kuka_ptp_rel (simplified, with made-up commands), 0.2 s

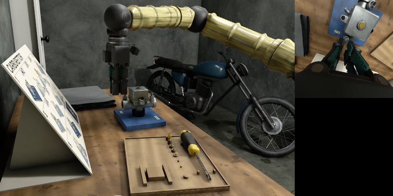R joints 118 43 70 96 110 88 -152, 775 -214 939, 1 0 -100, -35 94 0, 13. Torso joints 448. Camera 746 655 1164, -8 -96 -28, -100 8 1

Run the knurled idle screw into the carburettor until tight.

PTP_REL {A1 1.65, A2 0.10, A3 -2.44, A4 -0.10, A5 0.83, A6 -1.11, A7 21.10}
GRIP(0.0)
